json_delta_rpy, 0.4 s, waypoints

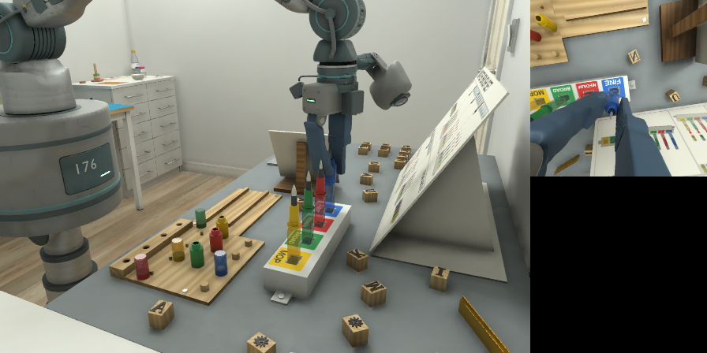R 748 24 117, 1 2 -100, 42 91 2, 20. Base. Camera 915 -613 336, -40 85 -34, 91 42 -2

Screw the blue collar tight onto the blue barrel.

{"arm": {"position": {"x": 4.7, "y": -7.7, "z": -0.5}, "rotation": {"roll": -0.1, "pitch": 0.3, "yaw": -52.2}, "grip": 0.16}, "base": {"forward": 0.2, "left": -0.2, "turn_left": 0.0}}
